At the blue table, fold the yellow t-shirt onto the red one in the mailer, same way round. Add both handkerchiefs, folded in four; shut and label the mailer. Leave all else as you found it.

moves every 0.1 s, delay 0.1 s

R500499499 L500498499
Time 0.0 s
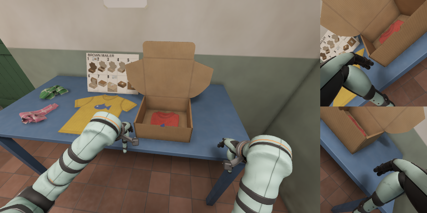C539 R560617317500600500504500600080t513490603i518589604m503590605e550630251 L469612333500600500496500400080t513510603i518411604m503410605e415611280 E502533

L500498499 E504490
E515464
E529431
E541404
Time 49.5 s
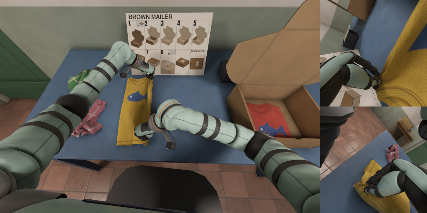C558 R485633294500600500400500504000t513532605i518543606m503541605e576607278 L486633377501597525400500504000t513462604i519452605m504470600e431592304 E506552

R514509498 L513509499
R512508498e509505490 L512507498
R509506499 L509505498
R506503499 L506503498
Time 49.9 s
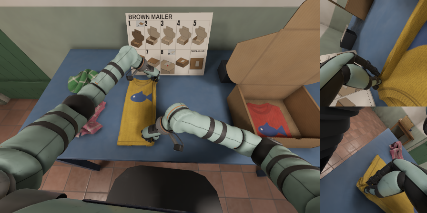C558 R491637294500600500400500504000t513532605i518543606m503541605e581609274 L492638377501597525400500504000t513462604i519452605m504470600e436593304 E506552

R503501499
L501499499
hold
hold
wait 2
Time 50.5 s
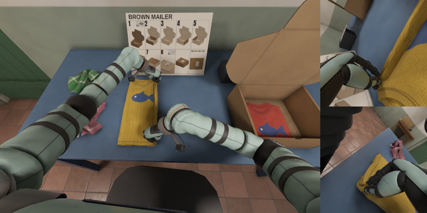C558 R492638294500600500400500504000t513532605i518543606m503541605e582610272 L493639377501597525400500504000t513463604i519452605m504470600e437593304 E506552

Rt505536480i497476487m501490494 Lt505470481i498521490m500501499
Rt502519491i499491495m501501497 Lt502487493i498509496m499491503
Rt500497498i500510500m500513500 Lt500509500i499495500m499476505
Rt499488499i499512499m499514500 Lt500518501i500490500m499474505
Rt499485500i499516499m499516501 Lt499522501i500490500m499479504
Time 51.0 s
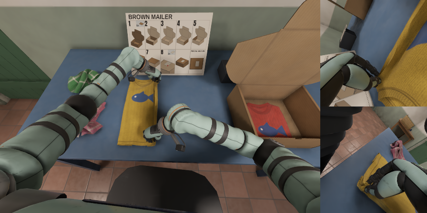C558 R492638294500600500400500504002t513532604i518547606m504548605e582610273 L493639377501597525400500504000t513464603i517449605m504459602e437593304 E506552

Lt500515501m500488502
Rt500495500i500505500m500504500 Lt500505500i500497500
Rt500499500 Li500500501m500497500
Li500501500
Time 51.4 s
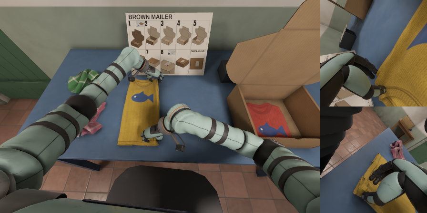C558 R492638294500600500400500504027t512519604i517560605m503560605e582610273 L493639377501597525400500504027t513481604i517440605m503442606e437593304 E506552

Ri500499500m500499500 Lt500499500
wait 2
R501491499t500497500i500504500m500504500 L501490499t500503500i500497500m500496500
R501483499500501500500t500495500i500506500m500506500 L501482498t500506500i500494500m500494500
R502480502500503500500m500505500 L498479496500497500500
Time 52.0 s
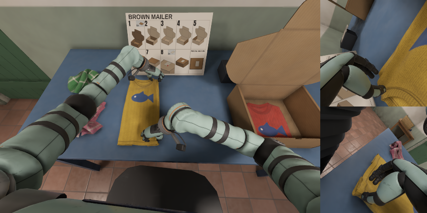C558 R492636294500600500400500504029t512518604i518561605m503561605e583609273 L493636377501597525400500504029t513481604i517440605m503440605e437593304 E506552

R502480505500506500500 L494479493499494500500
R501484508500510500500 L488482489497490500500
R501489511500512500500 L483487486496487499500
R502491511500513500500 L481489485496486499500
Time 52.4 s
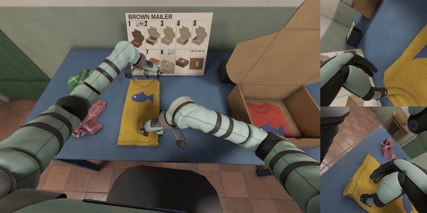C558 R493629297500600500401500515037t512515604i518565605m503565605e583606277 L489629373498597523400500492037t513486604i517436605m503436605e430593303 E506552

R502492512500514500500e497502499 L481489485496485499500
R502493512500514500500 L481489485496485499500
R502492512500514500500 L481490485496486499500
R502492512501514500500 L481490485496486499500
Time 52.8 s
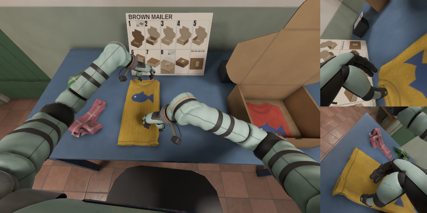C558 R494626303500600499407500536037t512515604i518565605m503565605e582606277 L481624367495599517405501470037t513486604i517436605m503436605e419596298 E506552

R502493512501514500500 L481490485496485499500
R504494513500515500500 L480493484497485499500
R506496515500515500500 L480495482497486499500
R507498515501514500500 L480497481497486498500
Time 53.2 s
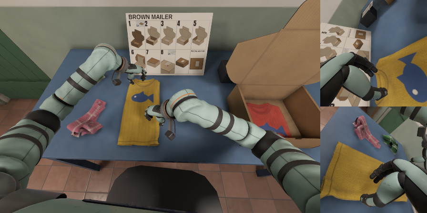C558 R495624309499600499417500556037t512515604i518565605m503565605e581605278 L472621360494599510414500449037t513486604i517436605m503436605e409596292 E506552

R509498516501515499500 L480498480498485498500e482506480
R509498516500515499500 L479498480498485498500e483506479
R509498516500515500500 L479499480498485498500
R508499516501515500500 L479499480498485499500
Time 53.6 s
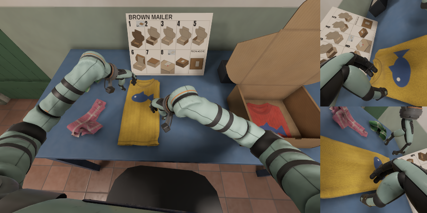C558 R499623317500600499432501574037t512515604i518565605m503565605e581606278 L462621351496600506428501431038t513486604i517436605m503436605e400598283 E506552

R508499516501515500500 L479498479498485499500
R509499516500515500500 L480499479498486498500
R509498516500514500500 L480499480498486498500
R508498515501514500500 L481498481498486499500
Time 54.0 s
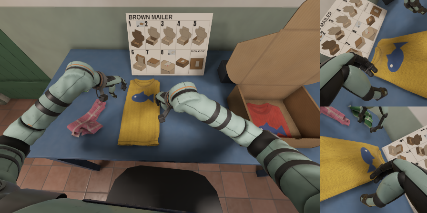C558 R502624325500600499451501587037t512515604i518565605m503565605e579606279 L453621342498600503446501416038t513486604i517436605m503436605e392599273 E506552

R508499513501513500500 L483498483498487499500
R507499510501510500500 L487499487499490499500
R504498507500506500500 L491499490499494499500
R502498503500503499500 L496499494499497500500
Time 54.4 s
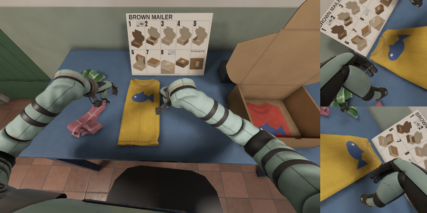C558 R505624331499600500467500594037t512515604i518565605m503565605e577606279 L446621336500600501461500408038t513486604i517436605m503436605e387598265 E506552

hold
R501499499 L501498500
hold
L501498499
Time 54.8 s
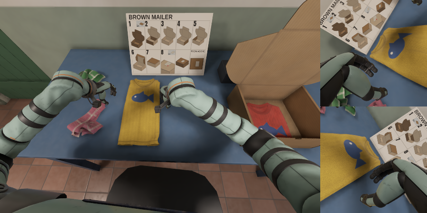C558 R505624331500600500468500595037t512515604i518565605m503565605e576606280 L445621335500600500463500407038t513486604i517436605m503436605e386597264 E506552

hold
R499499499t501497500i500502500m500502500 L503500498t500502500i500498500m500498500
R497502499500501501500 L506502498500499500500e506508501
R495505499 L509505498500498500500
R493506500500501500500 L513508498500497500500
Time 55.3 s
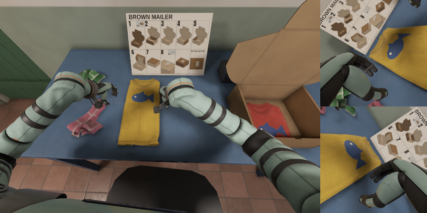C558 R504625331500600500469500595041t513513604i518566605m503566605e575606279 L447622335500600500464500407040t513487604i518434605m503434605e387599264 E506552

R492507501500502500500 L515510497500497500500
R491508500501502500500 L516511497500497500500
R491508500501502500500 L515510496
R491508500500502500500 L515510496501498500500
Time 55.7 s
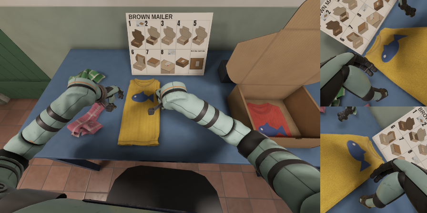C558 R500629332500600500471500596042t513512604i518567605m503566605e572607279 L453627334500600499468499405041t513488604i518434605m503434605e392604265 E506552

R491508500500502500500 L515511497501497500500
R492508500500502500500 L514511497500497500500
R494510500 L511512497500497500500
R496513500 L508513498
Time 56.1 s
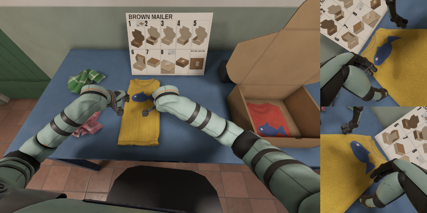C558 R496633332500600500474501597042t513512604i518567605m503566605e568608279 L459633333500600500472500404041t513488604i518434605m503434605e397608265 E506552

R498514499 L505514498
R500514499 L502514499
R501512499 L501513499
R501509499500501500500 L501509499
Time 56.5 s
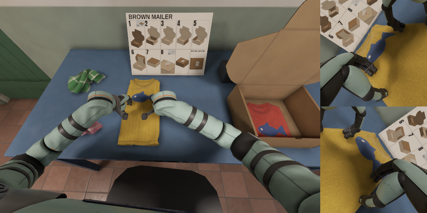C558 R495640333500600500474500597042t513512604i518567605m503566605e567609278 L460640333500600500473500404041t513488604i518434605m503434605e399611263 E506552

R501505499 L501505499
hold
hold
hold
hold
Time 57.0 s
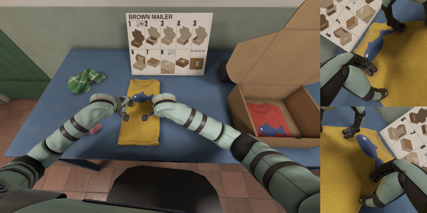C558 R495642333500600500475500597042t513512604i518567605m503567605e567610277 L461642333500600500473500404041t513488604i517434605m503434605e400612262 E506552

R500500499i500500501 L500500499
hold
R501500499 L500501499i501500501m501499501
hold
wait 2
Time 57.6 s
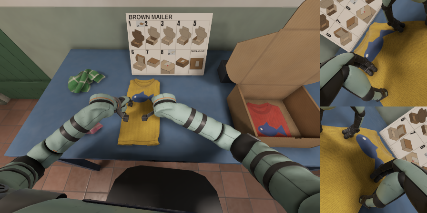C558 R495642333500600500475500597042t513512604i517567606m503567605e567610278 L460642333500600501473501404041t513488604i518433606m504433606e400612262 E506552

hold
Rt500505500i500494499m500495500 Lt500495500i500505500m500505500
R501500499500500500500 Li500506499
R501501499m500495500 Lt500495500i500506499m500506499
Rt500504500i500495500m500495500 L501501499t500496500i500506500m500506500
Rt500504500m500495500 Lt500496500
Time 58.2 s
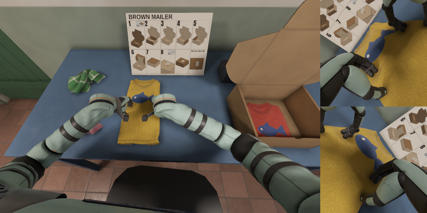C558 R495642333500600500475500597034t513516604i518562605m503562605e567610277 L460642333500600501473501404034t513484604i518437605m504438605e399612262 E506552

Ri500496500m500495500 Lt500496500i500505500m499504500
Rt500503500i500496500m500495500 Lt500496500i500506500m499505500
Rt500504500i500496500m500495500 Lt500496500i500506500m500505500
Ri500496500m500495500 Lt500496500i500506500m500505500
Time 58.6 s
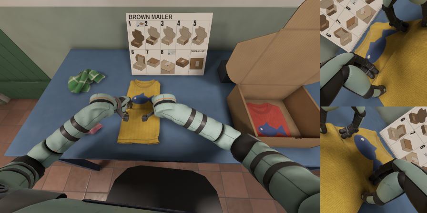C558 R495642333500600500475500597026t513519604i517558605m503557605e567610277 L461642333500600501473501404026t513480605i518441606m503443605e400612262 E506552

Rt500504500i500496500m500495500 L500502499t500495500i500507500m500505500
Rt500504500i500496500m500495500 Lt500495500i500507500m500505500
Rt499504500i500496500m500495500 Lt500495500m500505500
Rt499504500i500496500m500495500 L500501498t500495500i500501499m500506500
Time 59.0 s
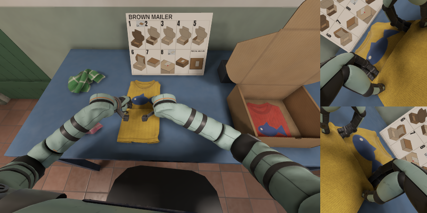C558 R495642333500600500475500597017t513523604i518554605m503552605e567610277 L461642333500600501473501404016t513476605i518447606m503448606e400612262 E506552

Rt500504500i500496500m500494500 Lt500495500m500506500
Rt500505500i500496500m500494500 Lt500494500m500506500
R501501499t500505500i500496500m500494499 L500501499t500494499m500506499
Rt500505500i500495500m500494499 Lt500494499
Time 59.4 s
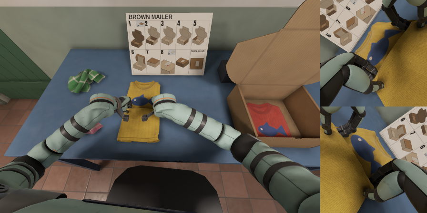C558 R495642333500600500475500597009t513526605i518549605m503547606e567610277 L461642333500600500473500404007t513471605i518449605m503454606e400612262 E506552

Rt500506500i500495500m500494500 L500502499t499493499m500501499
Rt500507500i500495500m500494500
Rt500505499i500494499m500498499 Lt500494498i500502500m501504499
R501501499t500503499i500493499 Lt502480491i499512496m501510496
